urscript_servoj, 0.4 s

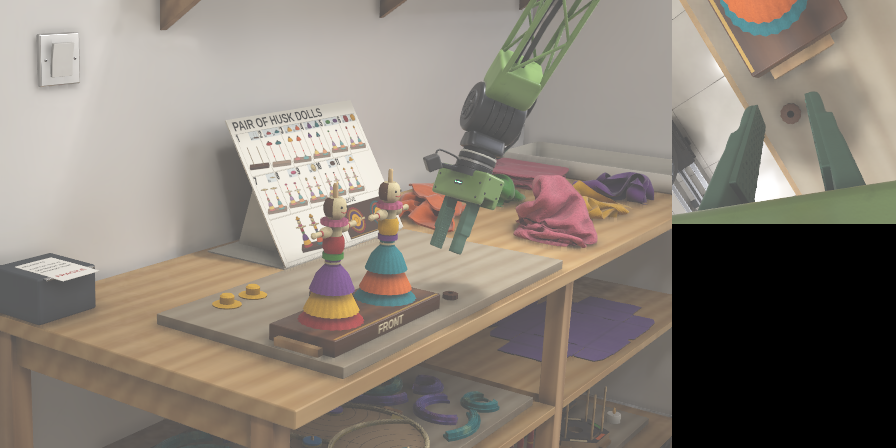R joints 13 61 86 39 39 -118, 980 -113 905, 11 38 -92, 96 -28 -1, 36. Torso joints 816. Camera 95 1469 1389, 56 -80 -24, -81 -58 3
servoj([0.2253, 1.0701, 1.4928, 0.6794, 0.6774, -2.0658])
rq_move(168)
set_torso([0.816])

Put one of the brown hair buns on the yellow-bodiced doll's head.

servoj([0.2213, 1.1161, 1.5077, 0.6780, 0.5765, -2.0342])
